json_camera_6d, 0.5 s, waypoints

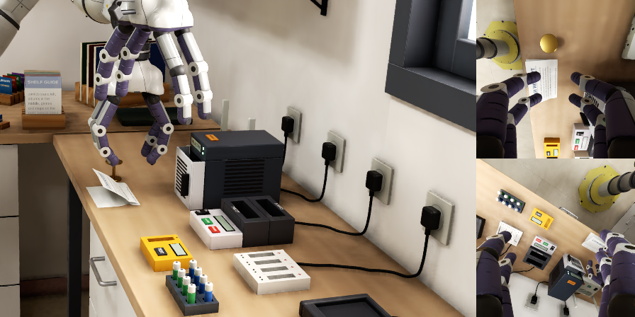R -175 -119 1604, -7 95 30, -78 -24 58, 202, tips 29 -117 235, 29 116 235, -29 116 235, -29 -116 235. L -267 -14 1961, -6 95 29, 94 -4 35, 69, tips 29 47 235, 29 -47 234, -29 -47 234, -29 47 234. Camera 689, 7 -95 -30
{"right": {"position": [-0.175, -0.119, 1.604], "rotation": [-0.620, 0.193, -0.760, -0.782, -0.236, 0.577], "gripper": 0.202, "thumb": [0.029, -0.117, 0.235], "index": [0.029, 0.116, 0.235], "middle": [-0.029, 0.116, 0.235], "ring": [-0.029, -0.116, 0.235]}, "left": {"position": [-0.267, -0.014, 1.961], "rotation": [-0.343, -0.296, 0.892, 0.937, -0.045, 0.346], "gripper": 0.069, "thumb": [0.029, 0.047, 0.235], "index": [0.029, -0.047, 0.234], "middle": [-0.029, -0.047, 0.234], "ring": [-0.029, 0.047, 0.234]}}

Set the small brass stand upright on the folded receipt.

{"right": {"position": [-0.176, -0.120, 1.604], "rotation": [-0.620, 0.192, -0.761, -0.782, -0.235, 0.578], "gripper": 0.202, "thumb": [0.029, -0.117, 0.235], "index": [0.029, 0.116, 0.235], "middle": [-0.029, 0.116, 0.235], "ring": [-0.029, -0.116, 0.235]}, "left": {"position": [-0.314, -0.063, 2.041], "rotation": [-0.343, -0.300, 0.890, 0.937, -0.045, 0.346], "gripper": 0.069, "thumb": [0.029, 0.048, 0.234], "index": [0.029, -0.048, 0.235], "middle": [-0.029, -0.047, 0.234], "ring": [-0.029, 0.047, 0.234]}}
